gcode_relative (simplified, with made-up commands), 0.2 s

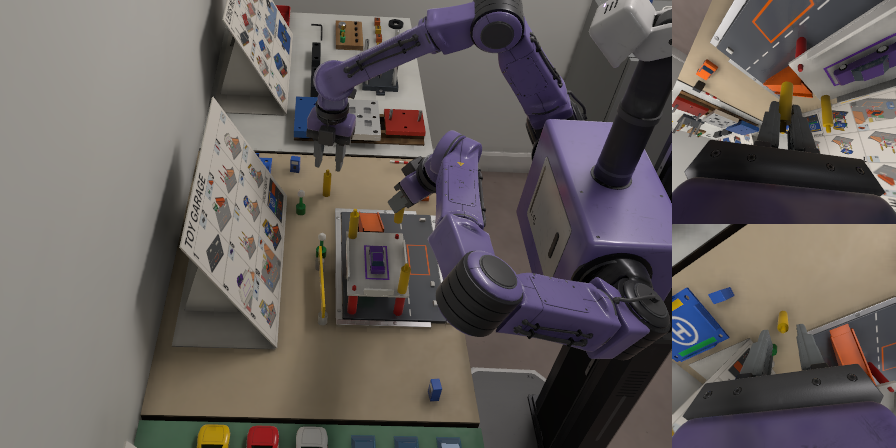R 525 -284 97, 0 0 -100, -97 23 0, 36. L 384 -102 152, 34 -38 -86, 75 67 0, 17. Base. Camera 549 908 1058, -3 -72 -69, -100 -1 6

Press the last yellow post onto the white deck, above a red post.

T2 G91 G1 X-0.2 Y12.6 Z-1.4 A0.1 B0.0 C1.6 S0.0
